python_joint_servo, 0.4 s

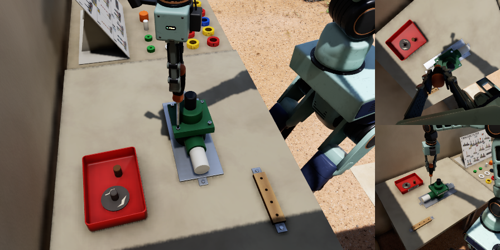R joints 15 21 19 93 -7 67 36, 523 -5 261, 0 0 -100, -51 -86 0, 28. Torso joints 346. Base. Camera 726 516 717, -27 -62 -74, -92 40 1
arm.servo_j([0.263, 0.368, 0.325, 1.621, -0.124, 1.170, 0.623])
arm.gripper.move(0.028)
torso.move(0.346)
base.move(0.000, 0.000, 0.000)

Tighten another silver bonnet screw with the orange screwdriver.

arm.servo_j([0.341, 0.369, 0.441, 1.608, -0.164, 1.208, 0.208])
arm.gripper.move(0.000)
